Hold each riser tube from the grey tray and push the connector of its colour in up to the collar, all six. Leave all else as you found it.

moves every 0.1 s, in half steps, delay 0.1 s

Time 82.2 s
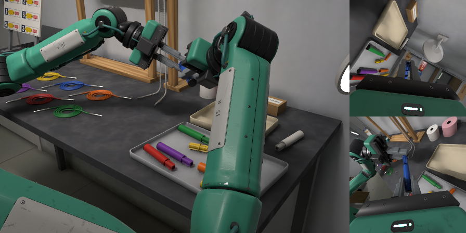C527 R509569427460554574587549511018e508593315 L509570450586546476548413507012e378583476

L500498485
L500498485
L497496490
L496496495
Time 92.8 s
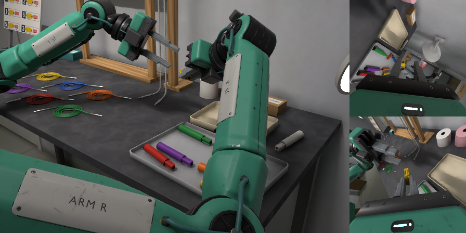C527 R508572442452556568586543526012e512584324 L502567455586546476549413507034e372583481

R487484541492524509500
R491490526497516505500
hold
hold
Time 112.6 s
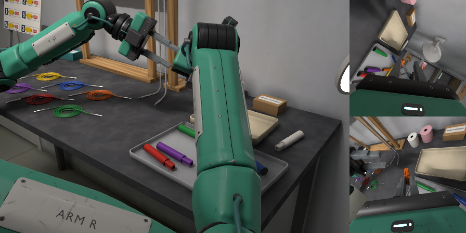C527 R511576437487563577592537485012e512582311 L502567456585547477549413506034e372583481

R476468538506470515500
R480476544506472515500
R483484542506476513500
R490492528504486507500
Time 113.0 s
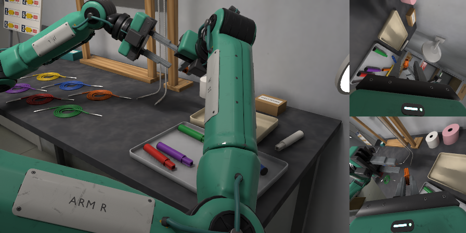C527 R507570446463557574588548507012e512584324 L502567456585547477549413506034e372582481

hold
hold
hold
hold
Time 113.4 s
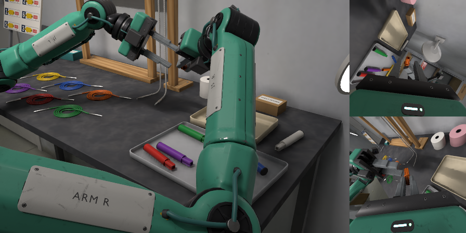C527 R506570448459555573586549511012e512584329 L502567455585547477549413506034e372582481

hold
hold
L511504495499500496500
L524512491
L526516490
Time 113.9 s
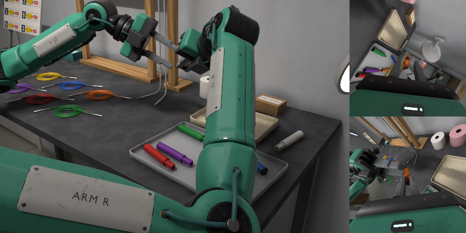C527 R506570448459555573586549511012e512584329 L504568455586545477548412506034e373583480

L522512491499500498500
R496496499 L513508496
L505502496
L500498500
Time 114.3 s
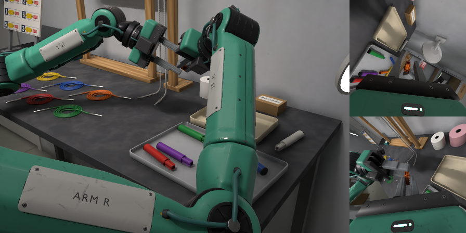C527 R506570448459555573586549511012e512584329 L509570454586545476547412506034e376584477

hold
L498498499
L498498499500500500466
hold
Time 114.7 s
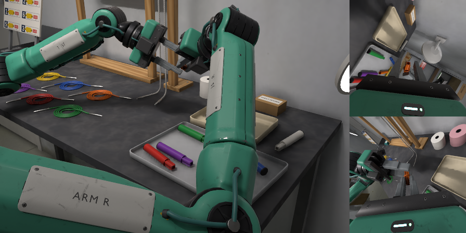C527 R506570448459555573586549511012e512584329 L509570453586545477547412506034e377584477

hold
hold
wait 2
R498498501500500500514
hold
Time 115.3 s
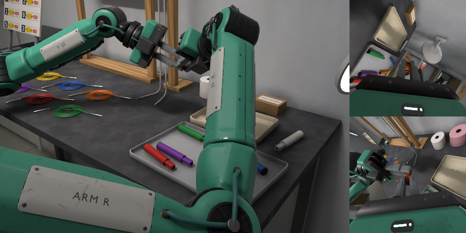C527 R506570448459555573586549511012e512584329 L509570453586545477547412506012e377584477

hold
hold
R504492484501498498500
R517482459501494496500
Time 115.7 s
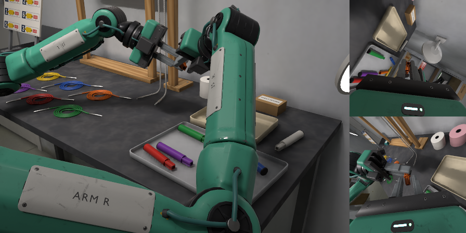C527 R507570448459555573586549511026e512584329 L509570454586545477547412506012e377584477

R523488437503488491500
R522510427506480486500
R520530425508474483500
R518540428509472483500
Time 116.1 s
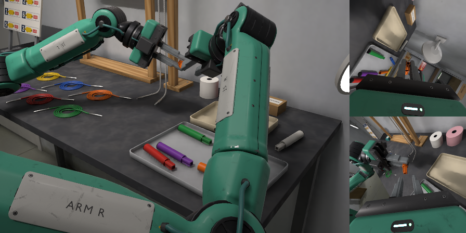C527 R511569437457556571588543520026e512583320 L509570453586545476547412506012e377584477

R515544431509472481503
R515544431507472481500
R515544431507470481500
R514546429507470481500
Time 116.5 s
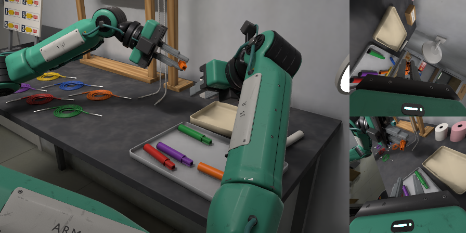C527 R515579421450558565586529541029e510585308 L509570454586545477547412506012e377584477

R514546429507472481500
R514544429509472483500
R515546431509472483500
R515548431507472481500
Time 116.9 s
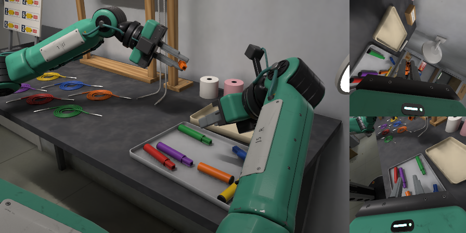C527 R519589406445561557578515560029e508586297 L509570453586545476547412506012e377584477

R512550442507474481500
R508550458506476484500
R503540476503484489500
R499518490501492496500
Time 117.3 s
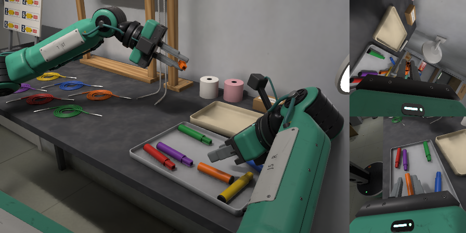C527 R522600394442565550566502575029e505585290 L509570453586545477547412506012e377584477

hold
R498496501500500500500
hold
hold
hold
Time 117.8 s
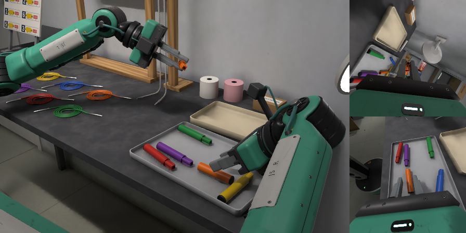C527 R523602392442565548564500577029e505586290 L509571453586545477547412506012e377584477

R498508501
R499520502
R499528502
R499530502
R498522501
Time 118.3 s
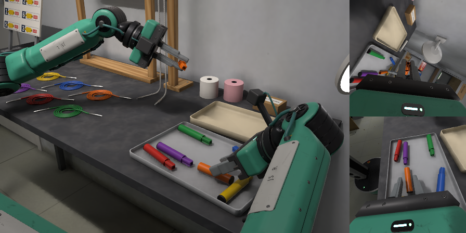C527 R523606393442565548564500577029e505587290 L509571454586545477547412506012e377584477

R498510501
R498502499
R498500499499500498500
hold
